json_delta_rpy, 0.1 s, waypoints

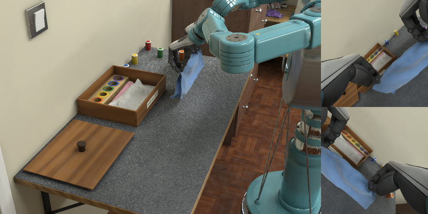R 508 42 158, 0 -1 -100, 100 -1 0, 0, tips 15 40 124, 22 47 124, 4 47 126. L 507 216 162, 0 0 -100, -100 1 0, 0, tips 13 -40 125, 21 -48 125, 4 -49 126. Base. Camera 88 1522 845, 30 -79 -53, -93 -36 1

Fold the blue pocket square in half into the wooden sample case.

{"right": {"position": {"x": -7.9, "y": -27.1, "z": 26.4}, "rotation": {"roll": 0.7, "pitch": -0.7, "yaw": 1.7}, "thumb": {"thumb_x": 1.4, "thumb_y": 16.1, "thumb_z": -6.2}, "index": {"index_x": -1.9, "index_y": -8.6, "index_z": -4.0}, "middle": {"middle_x": 0.6, "middle_y": -7.2, "middle_z": -3.7}}, "left": {"position": {"x": -4.9, "y": -25.2, "z": 20.9}, "rotation": {"roll": 0.0, "pitch": 0.6, "yaw": 0.0}, "thumb": {"thumb_x": 4.0, "thumb_y": -20.9, "thumb_z": -9.1}, "index": {"index_x": -1.2, "index_y": 12.8, "index_z": -6.0}, "middle": {"middle_x": 1.2, "middle_y": 6.5, "middle_z": -4.1}}, "base": {"forward": 0.2, "left": 0.5, "turn_left": 0.0}}
